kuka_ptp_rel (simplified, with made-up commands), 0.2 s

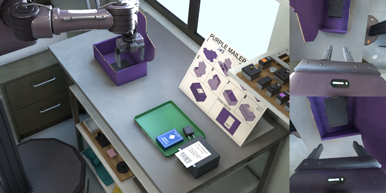R joints 89 27 -112 85 -67 0 65, 511 -131 138, 1 0 -100, 99 -12 1, 101. L joints 84 52 -91 91 -73 10 38, 511 206 220, -2 -31 -95, -100 4 0, 35. Torso joints 805. Base. Camera -205 -1352 1282, 39 60 -69, 84 -54 1

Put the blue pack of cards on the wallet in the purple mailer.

R: PTP_REL {A1 1.42, A2 8.99, A3 -1.64, A4 4.64, A5 0.63, A6 -0.74, A7 6.40}
R: GRIP(90.7)
L: PTP_REL {A1 0.12, A2 0.09, A3 0.07, A4 0.09, A5 -0.14, A6 0.09, A7 0.02}
SET_torso({t1 -1.3})
